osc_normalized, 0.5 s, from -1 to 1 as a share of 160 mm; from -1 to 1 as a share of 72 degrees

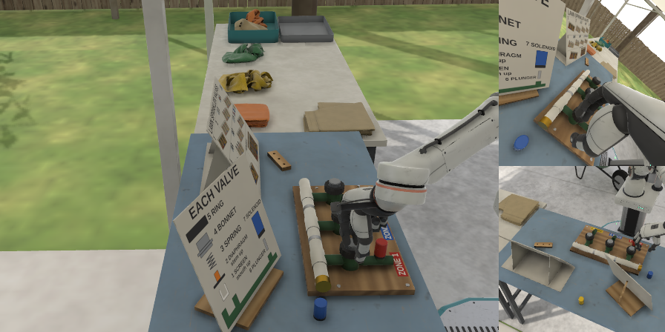R 669 260 990, -2 -1 -100, 13 -99 1, 38, tips 22 37 176, 34 96 178, 9 96 178, -14 57 93, -30 56 85. Base. Camera 887 1140 1723, 2 -86 -51, -100 -2 -1

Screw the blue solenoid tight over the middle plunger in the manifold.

[0.332, 0.327, -0.065, -0.001, 0.003, 0.456, 0.44, 0.000, 0.000, 0.000, 0.000, 0.000, 0.000, 0.000, 0.000, 0.000, 0.000, 0.000, 0.000, 0.000, 0.000, 0.000, 0.000, 0.000, 0.000]
